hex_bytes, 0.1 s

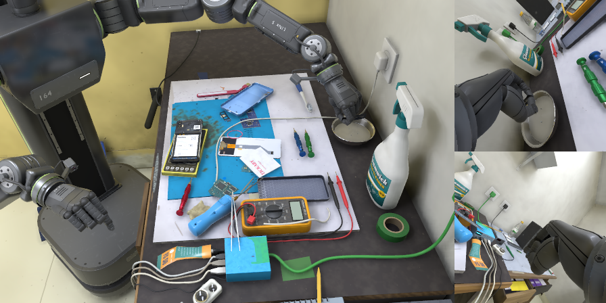R -249 590 425, 60 72 -36, 62 -70 -36, 0, tips 18 37 68, 15 40 104, 5 36 62, -8 34 55, -19 33 50. L 270 655 769, 27 95 -13, -37 23 90, 0, tips 15 -33 90, 16 -43 91, 6 -37 53, -9 -36 47, -18 -35 43. Camera 707, -3 69 72, 100 5 0

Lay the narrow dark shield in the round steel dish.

800800800800800800FFF8008008008008008008008008008008008008008008007FA8008047FA7FA801FF1800800800800800800800800800800800800800800800
